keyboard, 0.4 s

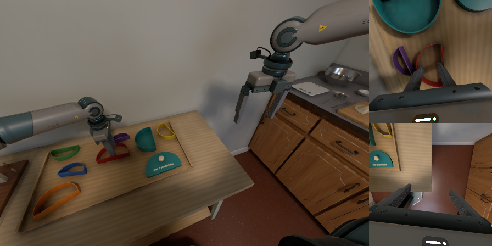R 258 319 397, 0 100 0, 97 0 23, 128. L -362 565 437, 0 100 0, 32 0 -95, 48. Base. Camera 601, 0 66 75, 100 0 0

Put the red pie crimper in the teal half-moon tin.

L> z18
